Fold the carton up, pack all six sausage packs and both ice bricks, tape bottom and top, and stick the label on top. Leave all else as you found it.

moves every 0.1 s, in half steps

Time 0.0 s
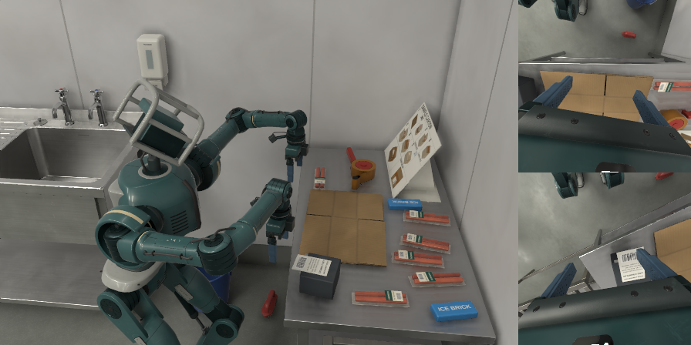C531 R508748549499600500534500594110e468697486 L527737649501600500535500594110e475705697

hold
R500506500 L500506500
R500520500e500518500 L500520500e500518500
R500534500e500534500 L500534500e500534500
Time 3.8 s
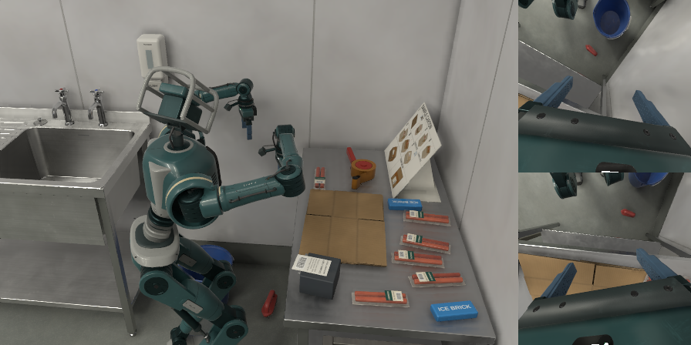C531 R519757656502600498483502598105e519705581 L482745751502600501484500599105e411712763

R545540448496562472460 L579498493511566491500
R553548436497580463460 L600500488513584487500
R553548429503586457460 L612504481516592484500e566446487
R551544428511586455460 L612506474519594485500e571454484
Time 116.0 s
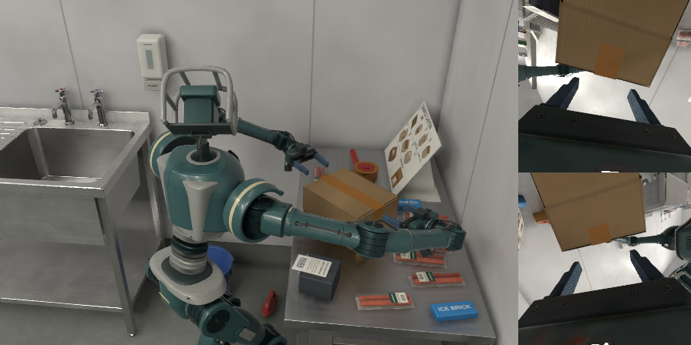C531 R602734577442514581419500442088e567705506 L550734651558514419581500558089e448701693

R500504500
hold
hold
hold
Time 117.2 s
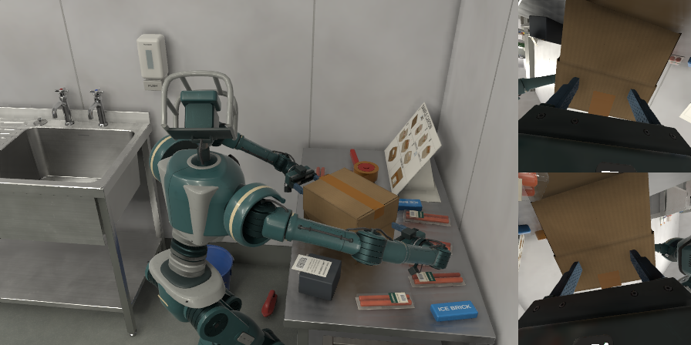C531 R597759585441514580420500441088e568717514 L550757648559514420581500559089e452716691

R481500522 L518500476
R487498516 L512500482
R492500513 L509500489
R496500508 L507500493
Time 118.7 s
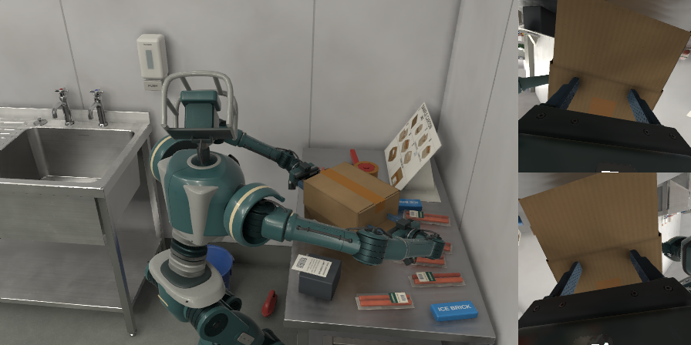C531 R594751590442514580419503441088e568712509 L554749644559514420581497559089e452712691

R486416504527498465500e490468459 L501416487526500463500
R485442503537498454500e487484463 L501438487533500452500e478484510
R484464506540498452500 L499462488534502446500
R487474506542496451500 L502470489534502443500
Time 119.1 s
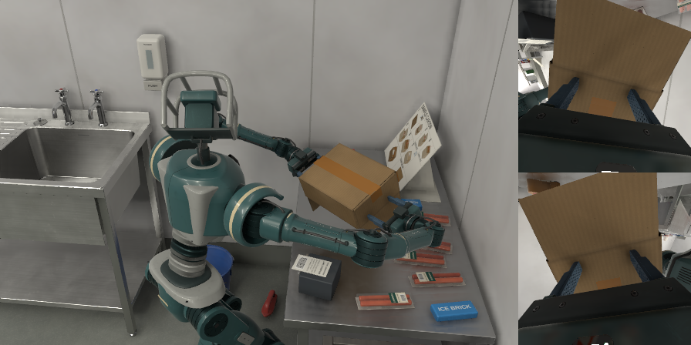C531 R592737589446511584426541447088e565707500 L553735643562512423574459553089e447707693

R487486506541496449500 L502486489534502443500
R488492508541494449500 L502490489534502443500
R488496508542492451500 L502494489533504445500
R488500508542492451500 L503496491533506445500
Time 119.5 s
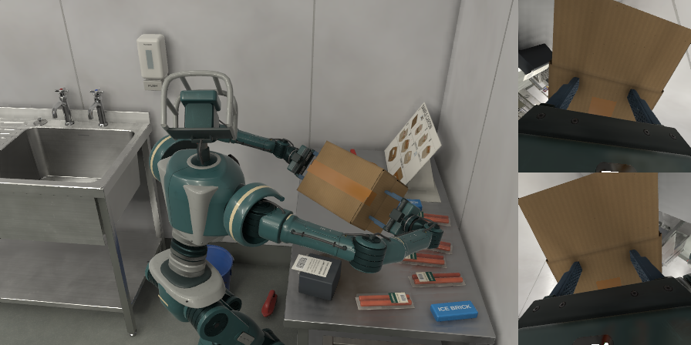C531 R592735589447505585449578464088e564710498 L552734643564506423551422536089e444715694

R491502508541492449500 L505498489534506443500
R491500508541490449500 L504496488534506443500
R491500508539490447500e508506519 L505496489533508445500
R491502508538490448500 L505496489534510446500
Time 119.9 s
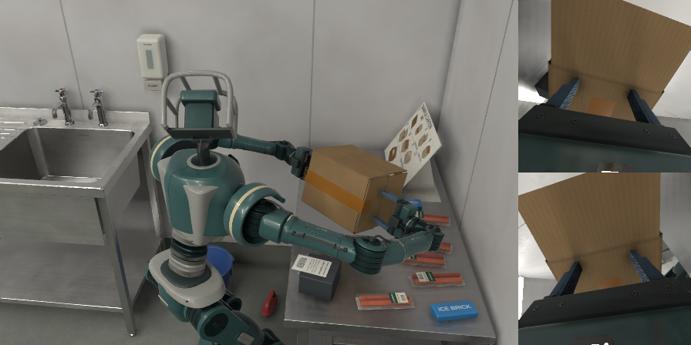C531 R591735589444500583484598489088e565712501 L552734643561502421516402511089e445721692

R492502510537490447500 L505496489536510445500
R494504509537490447500 L502496489537510447500
R494502509536490445500 L502496489537510447500e514508493
R493502507533492445500 L502496489537510447500
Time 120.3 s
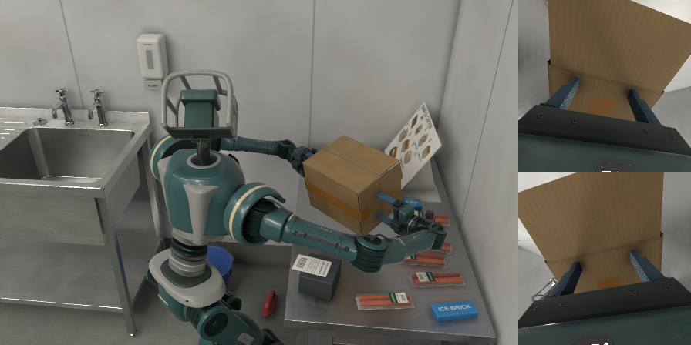C531 R591735589439499579517598514088e566714504 L552734643557502418484402486089e447724691

R493504507533492445500 L501496487539510447500
R493506507533492445500 L501498487541510449500
R493514507532494443500 L501506487541508449500
R492526506532496443500e497498495 L500518486538508448500
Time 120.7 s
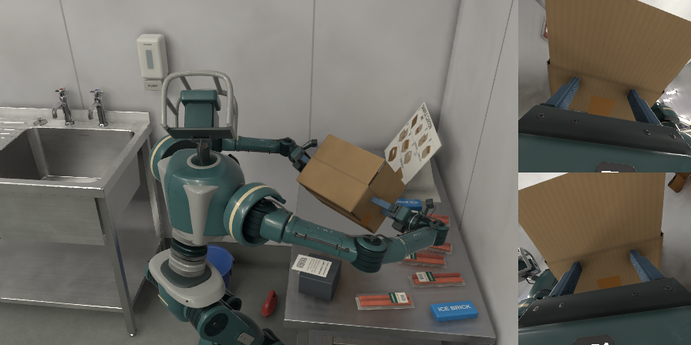C531 R591736588436505576555573541088e566715506 L552735643554508416446427458089e447726690

R492540506532498443500 L497532485541508449500
R494552506532500443500 L496544483541508449500
R493568507533502445500 L496562483539506447500
R492584506534502446500 L495578482538506448500
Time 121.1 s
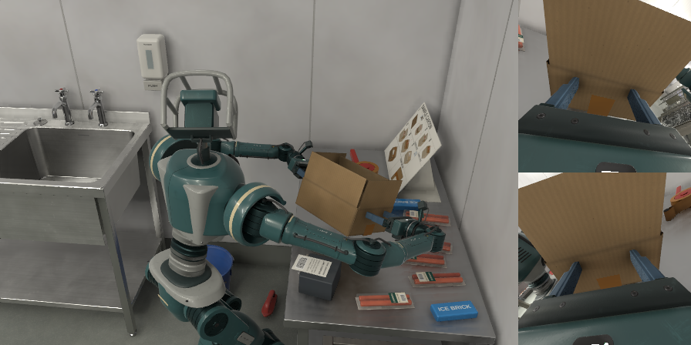C531 R590746588438511577576534556089e565718505 L552745643556513419425467443089e445732688

R492598506530502451500 L494594480532506455500
R493604507524504460500 L494600480526506463500e502556470
R494590509513504477500 L495586482516506477500e508542473
R497566509506504491500 L498562482505508489500
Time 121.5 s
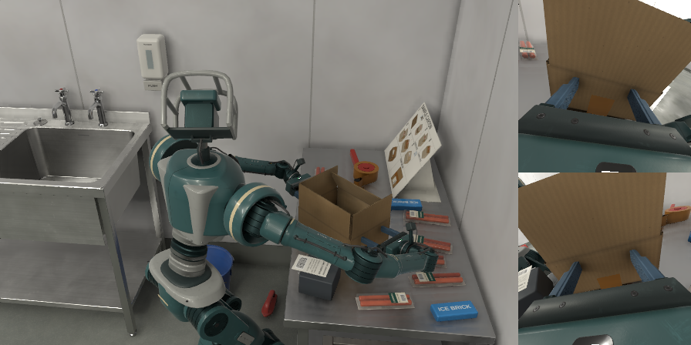C531 R589766587441514579580501560089e564727507 L551764643560514421421498439089e444743683

R497534509 L498532482
R497512509
R498506511 L498510482501506502500
hold
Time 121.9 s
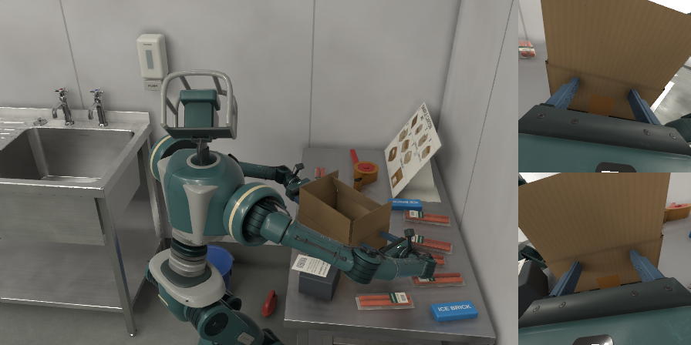C531 R589770587441513579580500560089e564729509 L551768642560513421420501439089e444745681

hold
R506504501 L491504494
R513494491 L484496506
R519454478 L481454522
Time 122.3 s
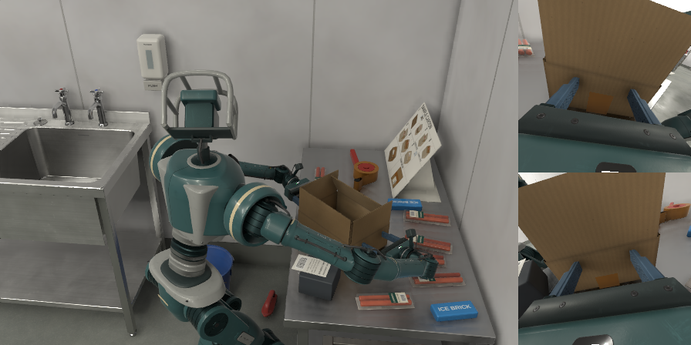C531 R590769586441513580581500559088e564729509 L549767643558514420419500441089e443745682

R521408470e500450457 L481408529
R514384478e499440455 L486386522
R508382490 L492382510
R504382495 L499382506
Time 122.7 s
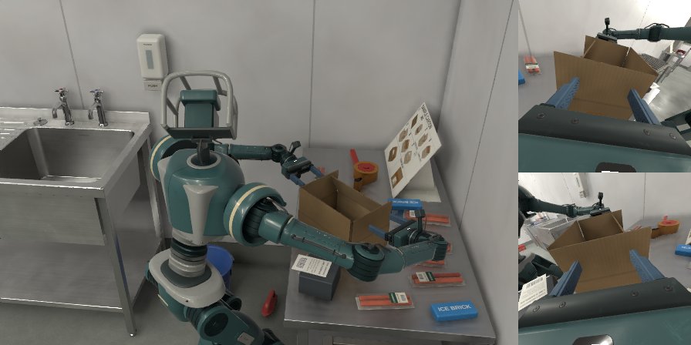C531 R593745582442514580581500558088e563718501 L546743647558514420419500441089e439734689

R498386501501498497472 L499382503499502506472
R475406531504482488500 L496386491496510534500e527406523
R451432564504466478500 L492394481494516567500
R438446580503460469500 L491418482498508588500
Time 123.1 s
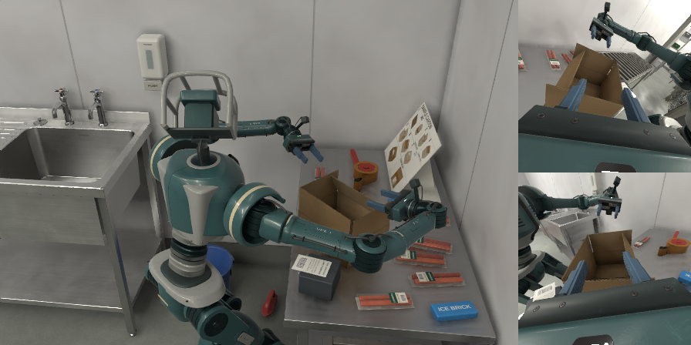C531 R588728588434518573573492568065e565712503 L545721645548525416418478447065e444715693

R433450576504458463500e524474565 L485446488505496595500
R428454572504458459500e522468569 L481470496513482595500
R424460570502456456500e519460572 L483488507520470592500
R423468568500456450500 L484504520526458586500
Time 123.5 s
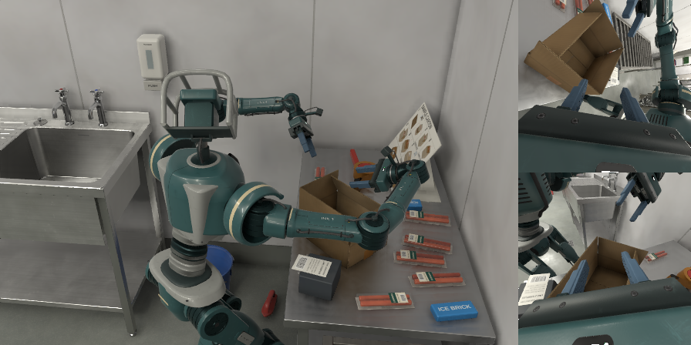C531 R571717606422542547538471588060e570706517 L541714644526562426464436433061e452691691

R422476566501456444500 L484516527530448581500
R420484568503454436500 L486522536532442573500
R422494566503450428500 L486528543534436566500
R428506565503450426500 L487530552539430558500e516432463
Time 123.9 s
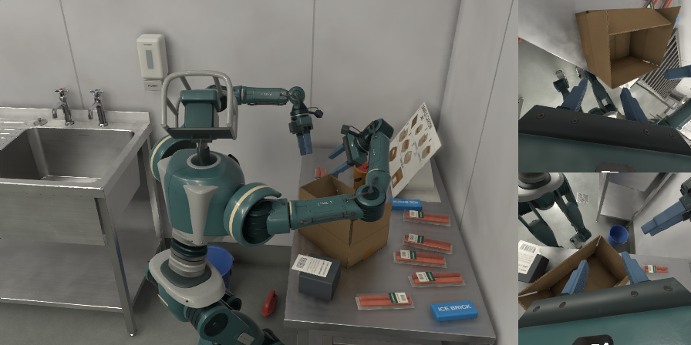C531 R554715620439576522487463592060e571695536 L538719653514587453530451418061e455676685

R434516563508450425500 L486532555542426552500e518436459
R442526560511448426500 L485534560543422546500e518448459
R449534560512446427500 L484534563544422538500
R452540561514442431500 L487526557538436525500
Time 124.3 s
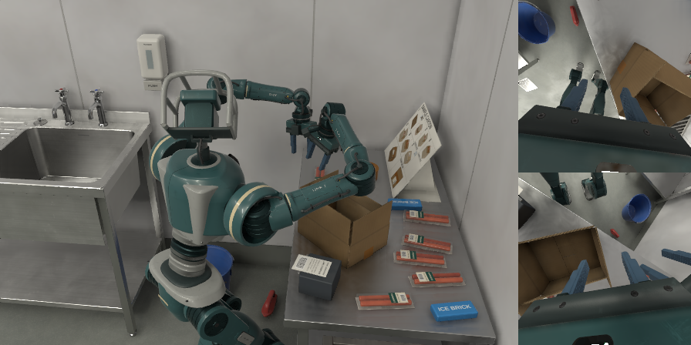C531 R542721633481597513436478574060e567685553 L535726666502599487581491442061e459665676

R453540560515440435500e469468562 L489518541529454514500
R460534548513448448500e474478548 L494510523514476507500
R470526534510462465500 L497502507505492504500
R485516517506480484500 L502500499
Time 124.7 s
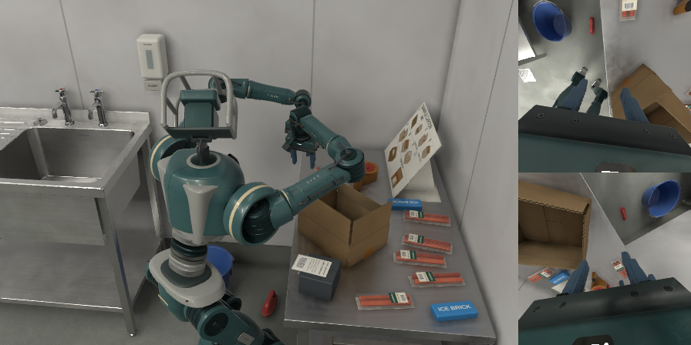C531 R535727642508598519412498547060e561681564 L534728670498600497590500455061e461662673

hold
R500500500500500500500
R500500500500500500500
B500500499
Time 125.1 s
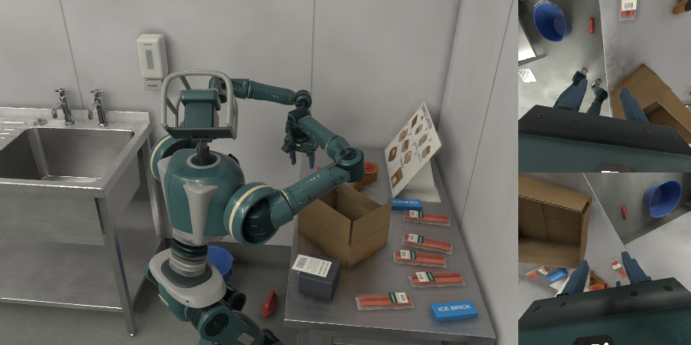C531 R534728643510597520410500544060e561681564 L534728670498600497589500455061e461662673

B500501492
B501501479
B501502463
B501502450
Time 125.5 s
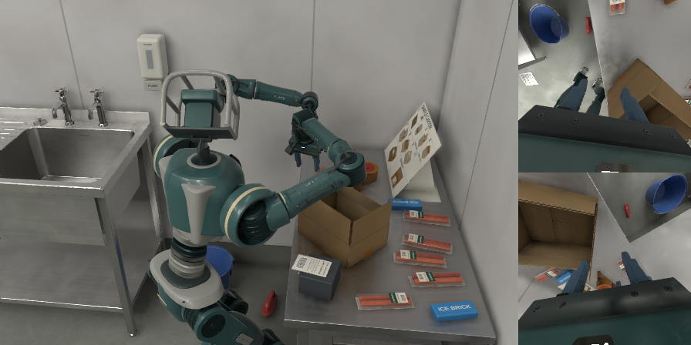C531 R540728636511597519414500551060e561681558 L541728664498600497586500448061e467662672

B501503439
B501504432
B501504428
B501504428
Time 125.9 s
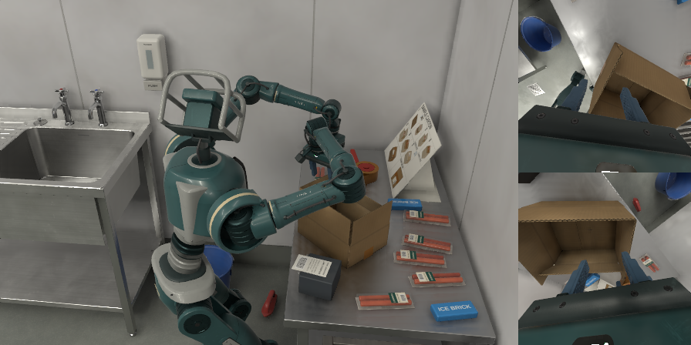C531 R551728618515597517426500568060e556681538 L558728644497600497573500432061e487662668

B501503432
B501503439
B501502450
B501502462
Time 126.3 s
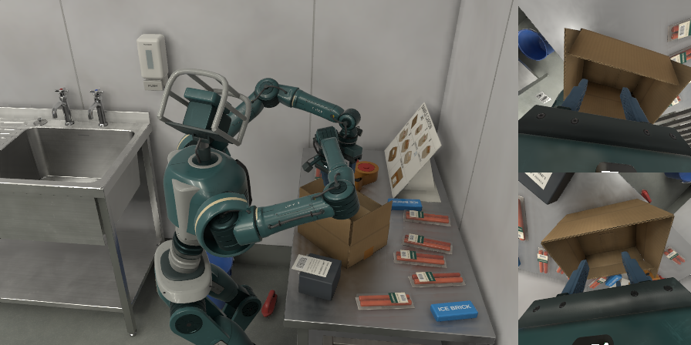C531 R558728601518597514439500579060e548681520 L569728625497600498561500420061e504662660

B501501477
hold
hold
hold
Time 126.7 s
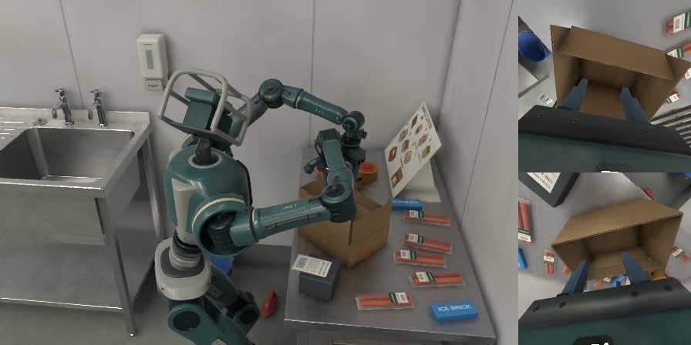C531 R558728598518597513441500581060e546681516 L571728622497600498559500419061e508662658

hold
hold
R500516500 L499514498
R500534500 L496530498
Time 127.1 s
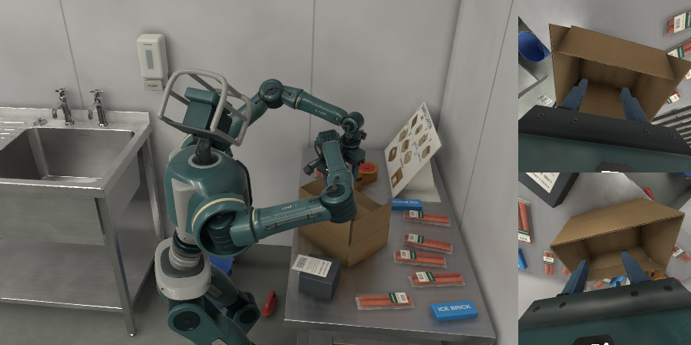C531 R558730598518597513441500581060e546681516 L570730622497600498559500419061e508663659

R499556498 L496548498e510526515
R498568497 L496558498e512534518
R489570491 L496564498
R481558486 L500562500
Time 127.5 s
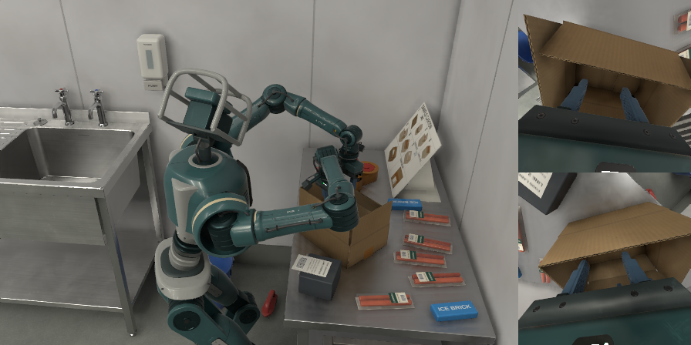C531 R557742597518597513441500581060e548687515 L570740622497600498559500419061e510668661

R485534488 L509556506
R492512496 L520546516
R483508485 L531520525
R467510476 L540494528
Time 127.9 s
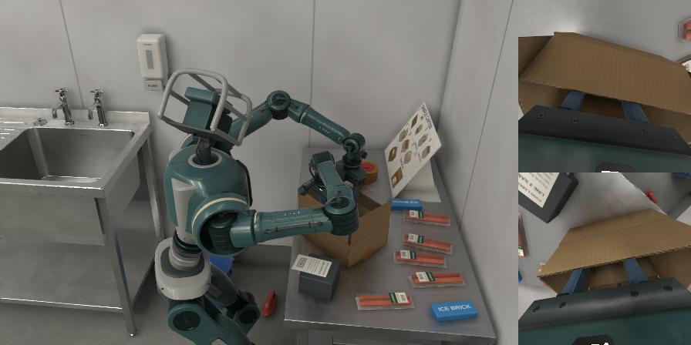C531 R553746594518597514441500581060e548689512 L575749626497600498559500419061e513674661

R462514472 L544482531
R467518476 L548488533
R475520481 L548498536
R479524483 L547508534500498500500
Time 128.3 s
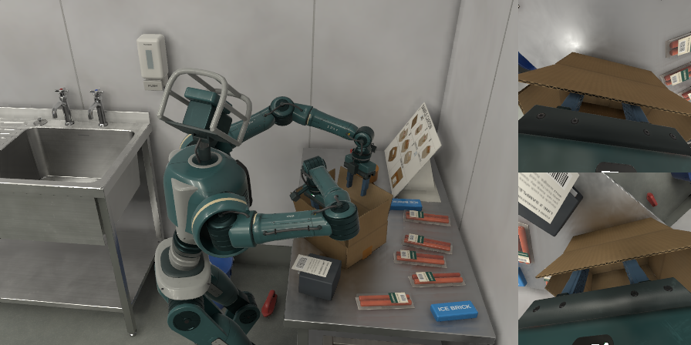C531 R547748590519597514441500581060e547689508 L583747632497600498558500419061e516679658

R486516490 L543514532
L540520531
R495504496 L535526527
L530530523
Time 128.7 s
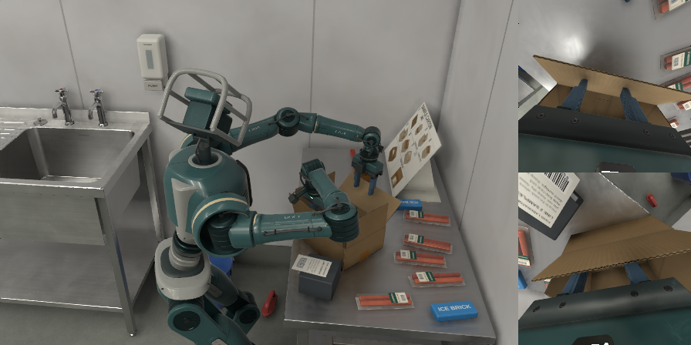C531 R546749589519597514441499581060e547690507 L592751638496600497559500419061e520687653

L523528516
R496502498 L515520512
R500500500 L501502502
R505496504 L486482490
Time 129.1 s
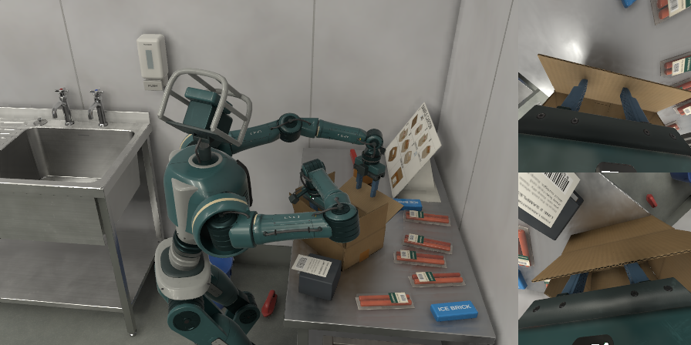C531 R547749589518597514441499581060e547690507 L594752639497600498559500419061e522691650

R515488512 L470470477
R525482519 L457466468
R534468526 L452458467
R537454526 L456450469
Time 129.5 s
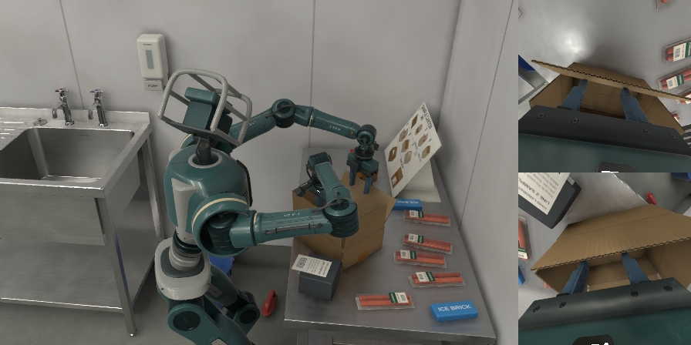C531 R552744593518598513441500581060e548689511 L585745633497600498559500419061e517681657

R525440519 L470438477500500500500
R511430509 L485430488e485458496
R503436505 L495434496
R501450502 L499450498
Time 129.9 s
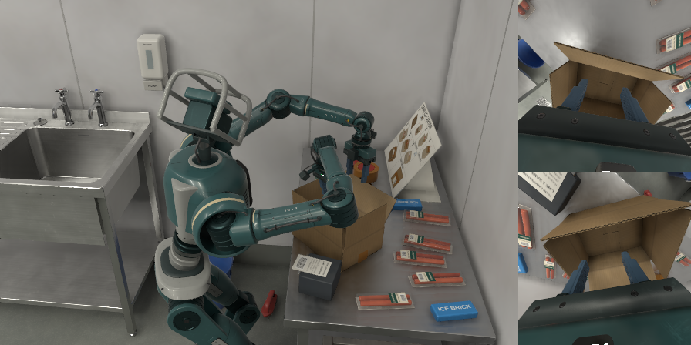C531 R555732596518597513441500581060e546683513 L582732631498600498559500419061e513672658

R500474500 L502474499
hold
R500500500
hold
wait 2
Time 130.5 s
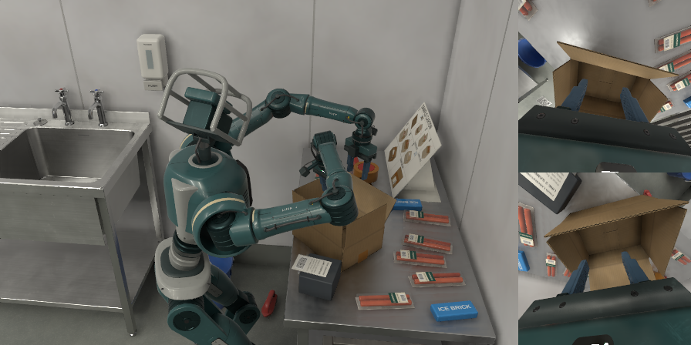C531 R555729596518597513441500581060e546681513 L582729631497600498559500419061e513671657

R512494475500510500500 L484494520499500503500
R524488446497524499500 L466488539499500506500
R534480415496538501500e487486437 L446480560497500507500
R538476391497550502500e480482422 L431476573498502508500
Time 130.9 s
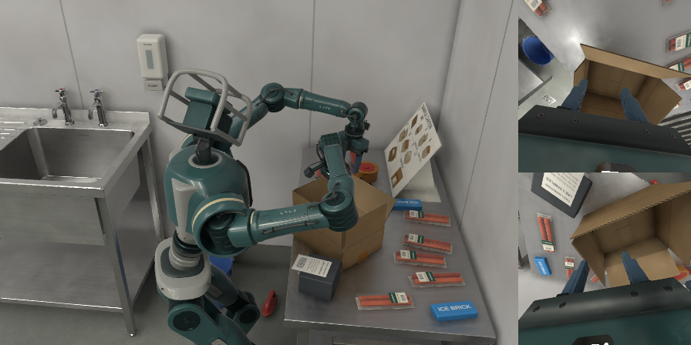C531 R561726582520598508459501591060e545680506 L574726640494600497559501419061e508668664

R535472379497556502500 L421474579497504507500
R525472375499556503500 L416474575497504507500
R517474374499558503500 L411474571496506505500
R508476372501560504500 L407476566498506504500e416506575
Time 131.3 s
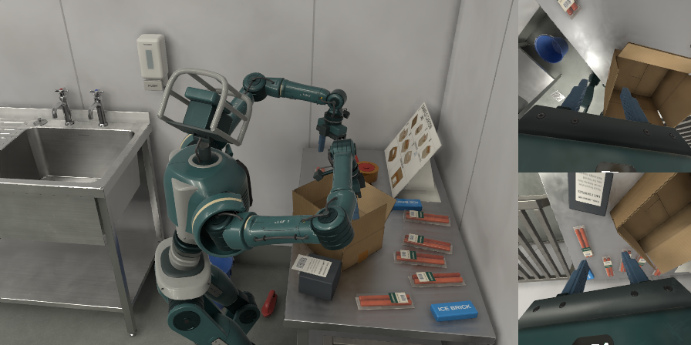C531 R566720555519598499501501600060e538679486 L555721656490599495556501417061e493665681

R497480372502560506500 L404478561498506501500
R485482373503562508500e444508415 L402480558500506500500
R474486373506562508500e436514415 L400484555502508496500
R466490376507564510500e429522415 L397488551503508493500
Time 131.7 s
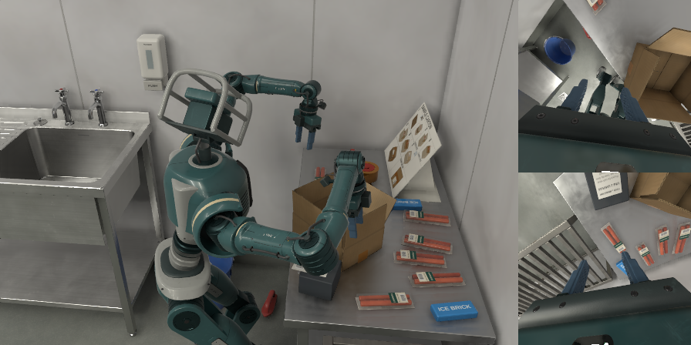C531 R562716528512599495545499589060e526681468 L534717668492600496551500414061e472668695

R453498382508566512500 L397494547504506492500
R444504391509564513500 L398500541504504492500
R449508412511552512500 L415502530504504492500
R459508438509540511500 L440504521506502494500
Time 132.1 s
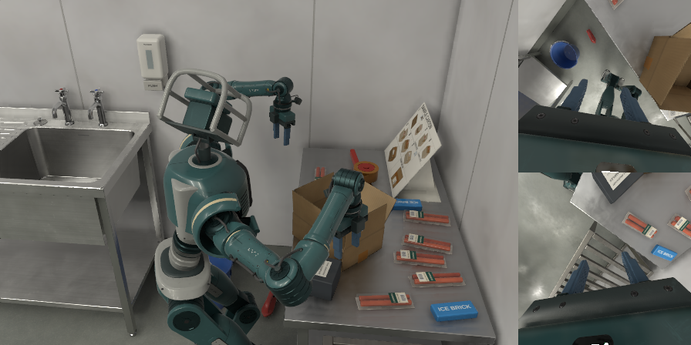C531 R551717507503600500578498563060e510689452 L515717675500600499549499413061e450680704

R477506469503522508500 L469504511e473534511
L491502504502500499500e498518504
Le503504501
hold
